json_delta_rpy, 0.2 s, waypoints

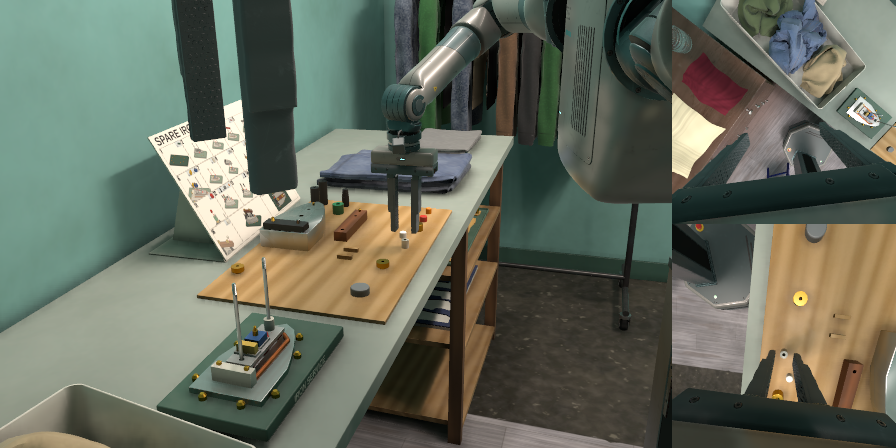R 347 -450 59, 0 0 -100, 96 -27 0, 32. L 443 479 471, 0 0 -100, 50 -86 0, 128. Base. Camera 338 871 565, 11 -93 -35, -99 -10 -4

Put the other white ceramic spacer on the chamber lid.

{"right": {"position": {"x": -0.1, "y": 0.1, "z": -20.0}}, "left": {"position": {"x": 0.3, "y": -0.1, "z": -0.1}}, "base": {"forward": 0.0, "left": 0.2, "turn_left": 0.0}}
